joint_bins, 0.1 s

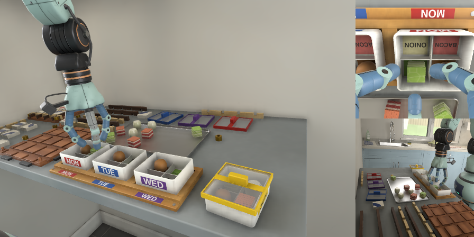R joints -29 12 134 -8 27 -38, 278 164 923, -1 -1 -100, 26 96 -1, 42, tips 0 -29 147, 25 15 147, -25 14 146. Torso joints 279. Base. Camera 63 -368 1146, 66 67 -34, 68 -73 -11

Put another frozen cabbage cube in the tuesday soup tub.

127 130 120 129 134 117 75 128 128 128 128 128 128 128 128 128 128 128 128 128
